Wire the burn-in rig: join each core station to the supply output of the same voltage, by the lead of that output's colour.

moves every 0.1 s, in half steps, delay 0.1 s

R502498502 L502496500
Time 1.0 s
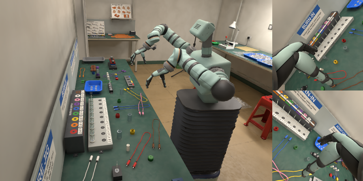C526 R506605574500600500400500493080t513490603i518589604m503590605e555554647 L530608482500600500600500507081t513510603i518411604m503410605e592581422

R502504502 L502502502
R500516500e490524501 L500516502e496510499
R500530500e484544502 L500530500e496520499
R498544502500500498500e479556503 L498542500500500498500e494534497
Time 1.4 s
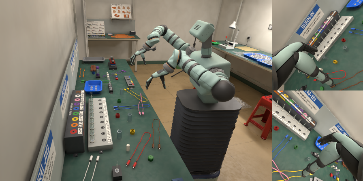C526 R506609574500600500400500493080t513490603i518589604m503590605e553559647 L530612482500600500600500507081t513510603i518411604m503410605e592583421

R498550502e479558503 L498550502e494536497
R500550500e479558505 L500550502e494540497
R502540500e481554504 L502540500e494540497
R504534502500500500500e483550504 L504534501e492538499
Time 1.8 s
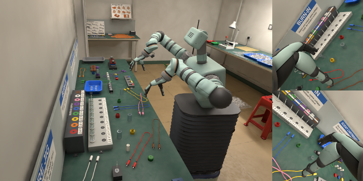C526 R504621574501600500400501493080t513490603i518589604m503590605e549572648 L529623482501600500600499507081t513510603i518411604m503410605e592591421

R504532502e483548504 L504532501e492538499
R502532500e484548502 L504530501e492536499
R502534500e482550502 L502534500e492540499
R502532500e484550502 L502532502e490540499
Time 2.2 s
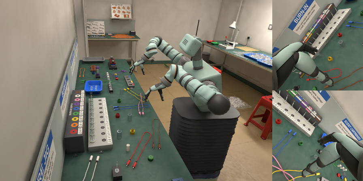C526 R505629574501600500400501493080t513490603i518589604m503590605e545582649 L529632482501600500600499507081t513510603i518411604m503410605e591600420

R504534502e481552504 L502532502e490542499
R504530501e483550504 L504530501e494540499
R506526501e484550502 L506526501e494542499
R508518501500500502500e482552502 L506520501e490548499
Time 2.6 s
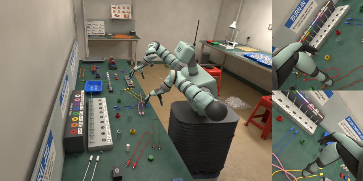C526 R505637574501600500400501493080t513490603i518589604m503590605e542593650 L529639482501600500600499507081t513510603i518411604m503410605e591608420

R506504501e488534500 L506506501500500502500e492532499
R506494503 L506496501
R506492503
L506498501
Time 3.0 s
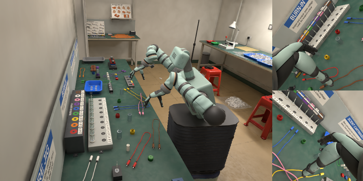C526 R506636574500600500400500493080t513490603i518589604m503590605e541597650 L530640482500600500600500507081t513510603i518411604m503410605e591611420

R500502500500500500500
hold
L498498502
L496492503500504500500
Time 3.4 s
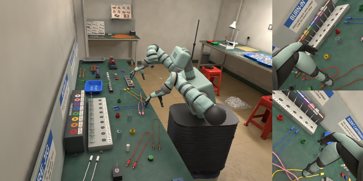C526 R506637574500600500400500493080t513490603i518589604m503590605e541597650 L530640482500600500600500507081t513510603i518411604m503410605e590612420

L487484506502508498500e482504500
L477476509506512499500e475502503
L468468514506518499500e467502504
L464462516504522499500e463494509
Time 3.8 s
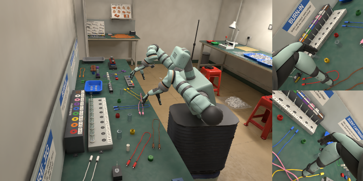C526 R506637574500600500400500493080t513490603i518589604m503590605e541597650 L525635484502600504600498497081t513510603i518411604m503410605e586612421

L461458519502524500500e460488513
L459456519498524502500e462480515
L463456518496522503500e467472518
L470460514496518503500e476472517
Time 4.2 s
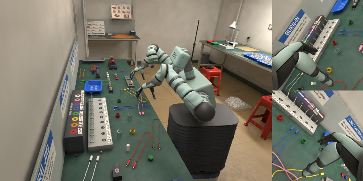C526 R506637574500600500400500493080t513490603i518589604m503590605e541597650 L516626487502600502598498480081t513510603i518411604m503410605e578607424

L479466509496514503500e484476514
L487476506498508504500e489486511
L494488503499504504500e493496505
Le496502501
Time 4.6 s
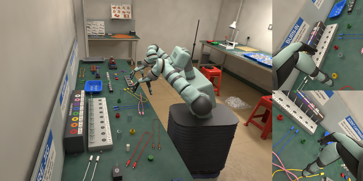C526 R506637574500600500400500493080t513490603i518589604m503590605e541597650 L512621489500600500596500472081t513510603i518411604m503410605e576603426

hold
hold
hold
hold
L504494502
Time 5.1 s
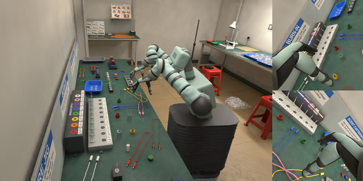C526 R506637574500600500400500493080t513490603i518589604m503590605e541597650 L512621489500600500596500472081t513510603i518411604m503410605e576604426

L506494503
hold
hold
hold
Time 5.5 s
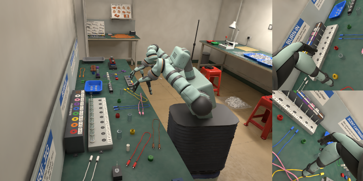C526 R506637574500600500400500493080t513490603i518589604m503590605e541597650 L512621489500600500596500472081t513510603i519411604m504410605e576603426

hold
Li501500500
Lm501500500
Li502500500m502500500
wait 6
R506500499496500498500
R511504493493500493500
R516506488487500488500e498504500
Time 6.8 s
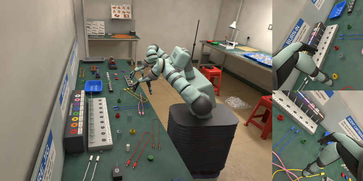C526 R506637574502600498400502493080t513490603i518589604m503590605e541598651 L512621489500600500596500472081t513510603i520411604m505410605e576604426

R523508481482500484500e501502504
R529510476475500479500e501510508
R536510468469502472500e499514510
R543504463462506465500e499516510
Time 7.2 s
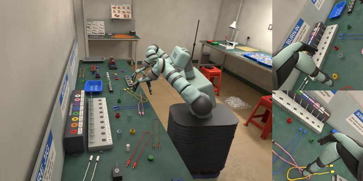C526 R512640568516597482401515492080t513490603i518589604m503590605e541599652 L512621489500600500596500472081t513510603i520411604m505410605e576603426

R550498458457508458500e502514512
R554488453452512452500e502516514
R557474451447518445500e502520514
R553458448442524436500e504520517
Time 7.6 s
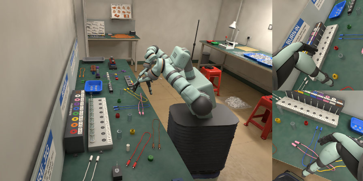C526 R524638557543576451411544490080t513490603i518589604m503590605e542602655 L512621489500600500596500472081t513510603i520411604m505410605e577603426

R545442449439530428500e506520519
R532424456435536421500e508522519
R512412465434542413500e509524521
R487402476434546405500e512518520
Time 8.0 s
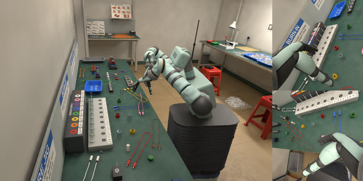C526 R532623545552515416443579479080t513490603i518589604m503590605e544606659 L512621489500600500596500472081t513510603i520411604m505410605e576603426

R461400491435552397500e510522519
R434410510437556391500e510524519
R410424529438558387500e512520520
R395442547438560385500
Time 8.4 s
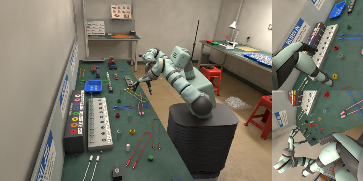C526 R520601545498449414498586449080t513490603i518589604m503590605e547609663 L512621489500600500596500472081t513510603i520411604m505410605e577603426

R389464562440560384500
R394478573441556382500
R410488577436554383500e513496508
R430496576436552387500e509496505
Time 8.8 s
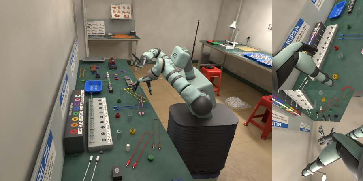C526 R493594560421457456527539412080t513490603i518589604m503590605e551609666 L512621489500600500596500472081t513510603i520411604m505410605e577603426

R448504574433548391500e510492503
R469510571435546397500e512486502
R486520565438546403500e514482502
R501530559443548408500e510486501
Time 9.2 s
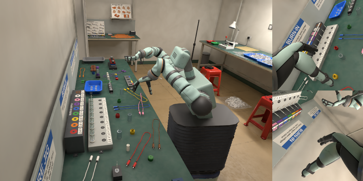C526 R482599577403523496499478403080t513490603i518589604m503590605e555606667 L512621489500600500596500472081t513510603i520411604m505410605e577603426

R513540554449548413500
R524544549458546420500
R535544543465542427500
R542540536472540432500
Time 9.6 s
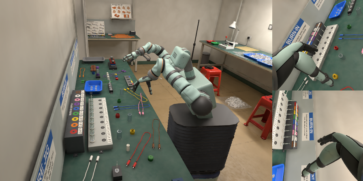C526 R486610589437578507446463424080t513490603i518589604m503590605e558604668 L512621489500600500596500472081t513510603i520411604m505410605e576603426

R542534532478536439500
R543526526483530447500
R542520521487526456500e498502500
R538514517490522465500e496504499
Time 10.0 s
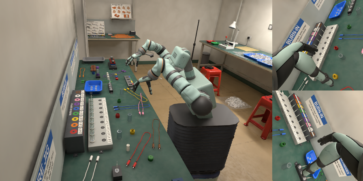C526 R497618595477597503417482447080t513490603i518589604m503590605e559604669 L512621489500600500596500472081t513510603i520411604m505410605e576603426

R532510514494518471500
R525504509497512477500
R517502506498508486500
R510500503499504492500
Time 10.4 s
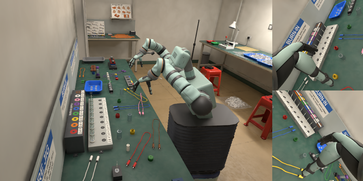C526 R503621598498600500409498458080t513490603i518589604m503590605e560603669 L512621489500600500596500472081t513510603i520411604m505410605e576603426

hold
hold
hold
hold
R504494501
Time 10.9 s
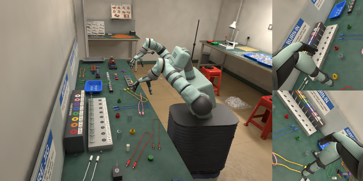C526 R504621598500600500409500459080t513490603i518589604m503590605e560603669 L512621489500600500596500472081t513510603i520411604m505410605e576603426

R506494499
hold
R502496500
hold
hold
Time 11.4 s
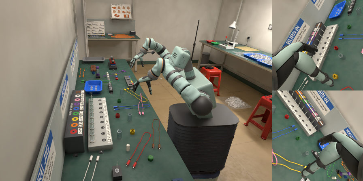C526 R504621598500600500409500459080t513490603i518589604m504590605e560603669 L512621489500600500596500472081t513510603i520411604m505410605e576603426

hold
Ri501500500
Rm501500500
Ri502500500m502500500
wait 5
B500503500
B499510500
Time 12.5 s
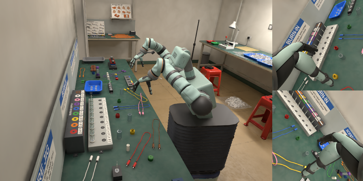C526 R504621598500600500409500459080t513490603i520589604m505590605e560603668 L512621489500600500596500472081t513510603i520411604m505410605e577603426

L502498496 B497519501
L503498490500500500500 B495528502
L505498491 B494537502
B493545502
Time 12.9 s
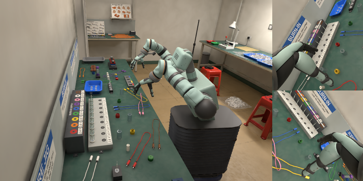C526 R507621586500600500409500459080t513490603i520589604m505590605e562603656 L515621477500600500596500473081t513510603i520411604m505410605e580603414

B492551502
B492557502
B491561503
B490565503
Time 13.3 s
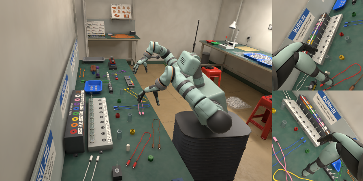C526 R512621561500600500409500458080t513490603i520589604m505590605e567603632 L521621451500600500596500473081t513510603i520411604m505410605e586603389

B490567503
B490566503
B490565503
B490563503
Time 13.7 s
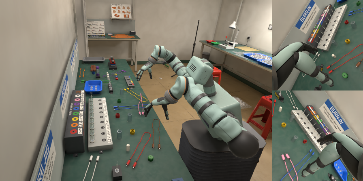C526 R519621530500600500410500457080t513490603i520589604m505590605e573603602 L529621421500600500597500474081t513510603i520411604m505410605e594603360

B491559503
B492554503
B493548502
B494541502
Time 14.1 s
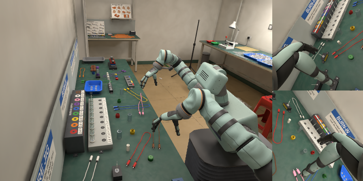C526 R524621505500600500410500456080t513490603i520589604m505590605e578603578 L535621396500600500597500475081t513510603i520411604m505410605e601603336

B495532501
B496523501
B498514501
B499506500
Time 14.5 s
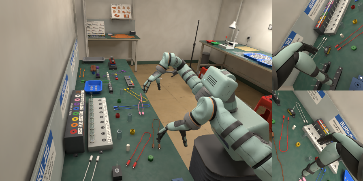C526 R527621494500600500410500456080t513490603i520589604m505590605e580603567 L538621384500600500597500475081t513510603i520411604m505410605e604603325

hold
hold
hold
hold
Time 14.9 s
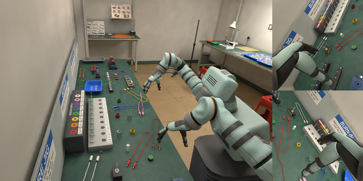C526 R527621494500600500410500456080t513490603i520589604m505590605e580603566 L538621385500600500597500475081t513510603i520411604m505410605e604603324

R495498489497506496500t500503501i500494501m500497500 L496506503t500497501i500506501m500503500
R486500480491516491500t500508501i500489501m500491500 L487518510500502500500t500492501i500511501m500509500
R474502466486526484500t500511501i500486501m500488500 L471534519500504500500t500489501i500514501m500512500
R465504455479536477500t500512500i500488500m500488500 L462546527500504500500t500488500i500512500m500512500
